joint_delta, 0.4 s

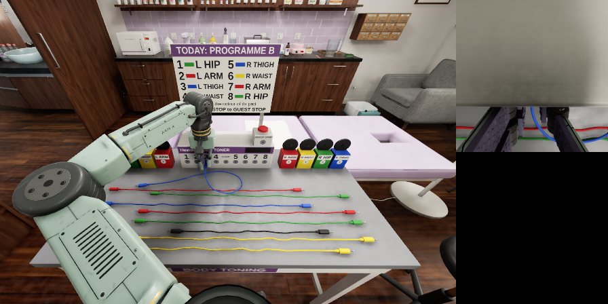R joints -61 101 83 99 -100 -94 -39, 736 88 56, 4 0 -100, -1 -100 0, 11. Torso joints 592. Base. Head 0 39. Camera 242 0 512, 78 0 -63, 0 -100 0

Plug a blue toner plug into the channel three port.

R498508506501492507501515 B500500500
